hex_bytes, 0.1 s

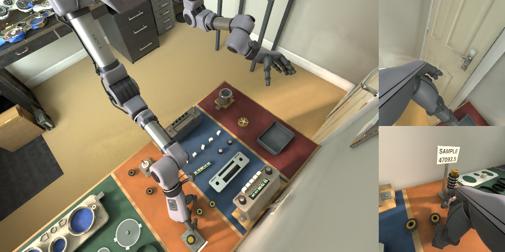R -35 765 68, 47 88 -1, -11 5 -99, 25, tips 16 19 109, 23 74 110, 5 43 74, -11 40 66, -27 38 60. L 316 587 542, 38 58 -72, -89 1 -46, 96, tips 15 12 123, 26 -105 124, 5 -106 125, -16 -106 122, -40 -102 103. Base. Camera 778, -7 87 49, 100 8 0

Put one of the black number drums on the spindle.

800800800800800800BC7800800800800800800800800800800800800800800800800800800800800800000800800800800800800800800800800800800800800800800800800
